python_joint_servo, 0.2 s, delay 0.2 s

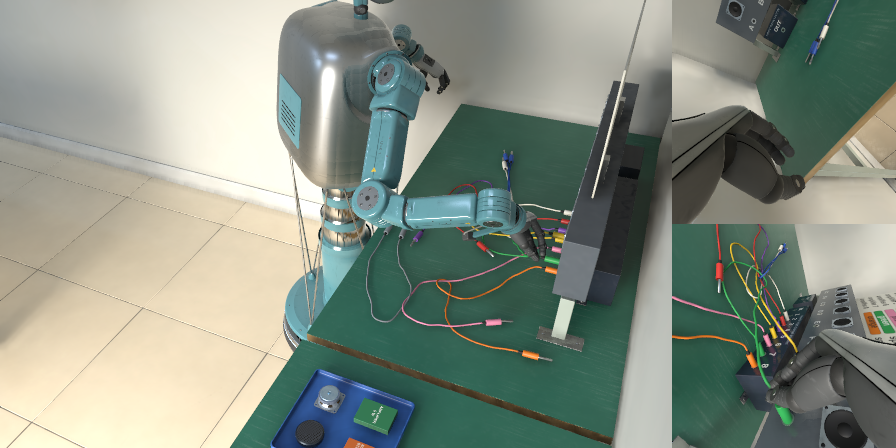R joints -32 33 75 101 89 -81 -97, 221 -636 161, 36 -39 -85, 74 67 0, 0, tips 18 39 125, 21 51 126, 4 49 124. L joints 15 40 -16 133 31 -79 -10, 439 241 133, 23 25 -94, -73 68 0, 25, tips 15 -27 124, 21 -66 125, 4 -67 125. Torso joints 291. Base. Camera -564 -1484 1114, 27 74 -62, 93 -37 -4
right.servo_j([-0.560, 0.575, 1.309, 1.757, 1.551, -1.418, -1.697])
right.gripper.move(0.000)
right.move_thumb(0.018, 0.039, 0.125)
right.move_index(0.021, 0.051, 0.126)
right.move_middle(0.004, 0.049, 0.124)
left.servo_j([0.255, 0.698, -0.286, 2.319, 0.538, -1.386, -0.170])
left.gripper.move(0.025)
left.move_thumb(0.015, -0.027, 0.124)
left.move_index(0.021, -0.066, 0.125)
left.move_middle(0.004, -0.067, 0.125)
torso.move(0.291)
base.move(0.000, 0.000, 0.000)

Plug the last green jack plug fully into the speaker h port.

right.servo_j([-0.538, 0.611, 1.288, 1.700, 1.540, -1.395, -1.718])
right.move_thumb(0.016, 0.051, 0.121)
right.move_index(0.020, 0.042, 0.123)
right.move_middle(0.004, 0.047, 0.124)
left.servo_j([0.266, 0.692, -0.295, 2.315, 0.533, -1.395, -0.169])
left.gripper.move(0.024)
left.move_index(0.021, -0.067, 0.125)
